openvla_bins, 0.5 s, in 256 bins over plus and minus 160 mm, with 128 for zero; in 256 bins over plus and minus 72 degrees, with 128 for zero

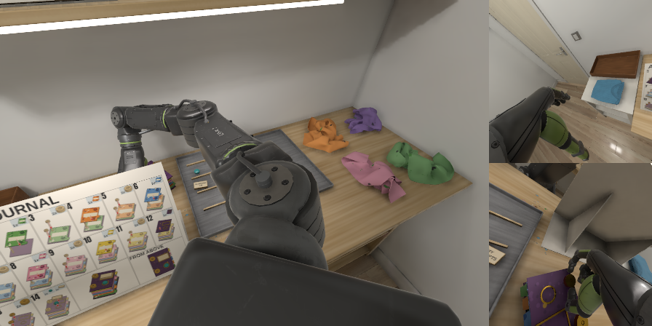R -324 71 718, 0 66 75, 13 74 -66, 14, tips 9 27 106, 26 68 109, 6 45 69, -10 42 62, -22 40 56. L -516 192 -55, 0 71 70, 97 18 -18, 96, tips 15 12 123, 21 -106 124, 4 -106 125, -13 -107 122, -28 -104 102. Base. Head -75 45. Camera 623, 0 -71 -70

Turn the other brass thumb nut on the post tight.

128 128 128 128 128 128 0 133 136 127 124 119 126 128 128 128 128 128 128 128 128 128 128 128 128 128 128 128 255 128 128 128 128 128 128 128 128 128 128 128 128 128 128 128 128 128 128 128 128
